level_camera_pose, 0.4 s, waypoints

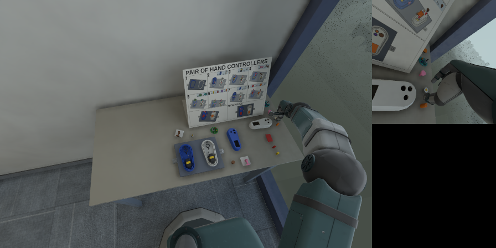R 486 728 467, 10 99 1, 34 -4 94, 20, tips 15 22 124, 16 71 125, 6 43 74. Base. Head 77 60. Camera 764, 0 87 50, 100 0 0
R622682367510599501534496594020t500500500i500500500m500500500 B500500500 E500500

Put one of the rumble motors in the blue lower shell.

R622686367510600501535496594013t500505500i500496500
